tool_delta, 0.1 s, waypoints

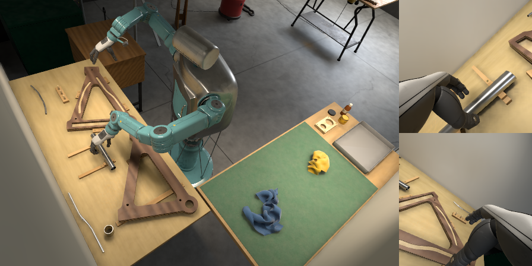R -360 1025 1211, 0 100 0, -93 0 -38, 96, tips 15 -12 123, 21 106 124, 4 106 125. L -303 1219 764, 0 100 0, 80 0 60, 49, tips 15 -15 124, 21 -79 125, 4 -79 125. Base. Camera 1275, 13 79 60, 99 -16 0

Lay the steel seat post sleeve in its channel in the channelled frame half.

R500500500 L500500522500500500489t500494500i500507500m500507500
